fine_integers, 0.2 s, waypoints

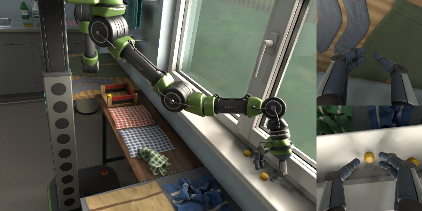R 505 -793 234, 0 4 -100, 0 100 4, 44, tips 0 -31 146, 12 30 146, -12 30 146. L 178 701 173, 0 0 -100, -17 98 0, 16, tips 0 17 146, 12 -15 146, -12 -15 146. Base. Camera -176 -1207 822, 41 78 -48, 91 -41 10
50463,-79251,23377,11,31397,667,4388,0,-3101,14562,1151,2966,14648,-1152,3028,14624,17821,70130,17304,2719,-31277,45,1587,0,1750,14567,1152,-1547,14650,-1151,-1547,14650,0,0,0

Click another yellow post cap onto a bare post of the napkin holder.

50214,-79277,22072,19,31390,659,4372,0,-3044,14548,1151,2999,14655,-1152,2954,14626,17821,70151,17289,2719,-31276,70,1569,0,1703,14501,1151,-1556,14655,-1152,-1556,14655,9,-18,0
